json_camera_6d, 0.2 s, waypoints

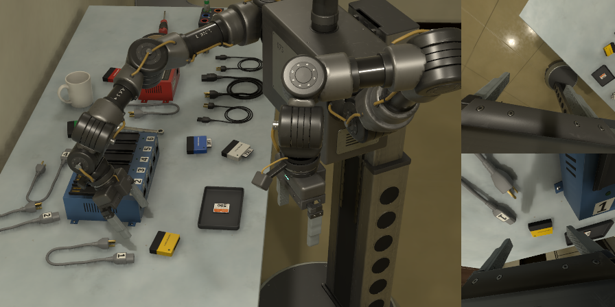R -242 162 1931, 51 76 41, 27 -59 76, 110. L 123 119 1412, 3 79 61, -39 -56 73, 110. Base. Camera 2182, -3 -79 -61
{"right": {"position": [-0.242, 0.162, 1.931], "rotation": [-0.819, 0.275, 0.504, 0.266, -0.595, 0.758], "gripper": 0.110}, "left": {"position": [0.123, 0.119, 1.412], "rotation": [-0.921, 0.257, -0.292, -0.388, -0.556, 0.735], "gripper": 0.110}, "base": [0.000, 0.000, 0.000]}

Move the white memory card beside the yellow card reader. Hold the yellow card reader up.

{"right": {"position": [-0.241, 0.162, 1.931], "rotation": [-0.819, 0.275, 0.503, 0.266, -0.595, 0.758], "gripper": 0.110}, "left": {"position": [0.129, 0.126, 1.415], "rotation": [-0.937, 0.220, -0.270, -0.348, -0.599, 0.722], "gripper": 0.110}, "base": [0.000, 0.000, 0.000]}
